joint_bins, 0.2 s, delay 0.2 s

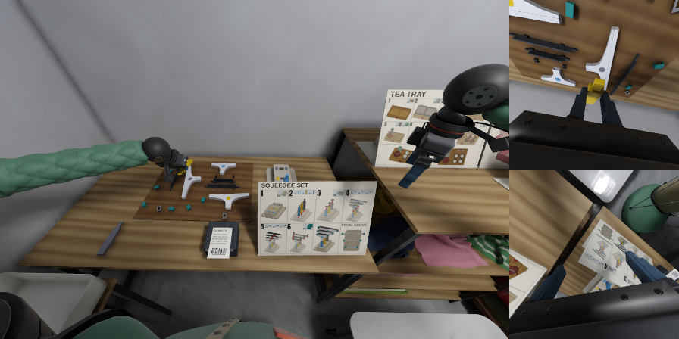R joints 106 78 -92 134 -79 97 1, 523 -374 383, 0 0 -100, -82 58 0, 110. L joints 73 76 -86 126 51 -66 -117, 683 404 175, 51 4 -86, -7 100 0, 25. Torso joints 696. Base. Camera 142 9 701, 73 8 -68, 11 -99 0

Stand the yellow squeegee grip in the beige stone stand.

128 128 128 128 128 128 128 255 133 101 132 112 159 102 132 1 128 128 128 128
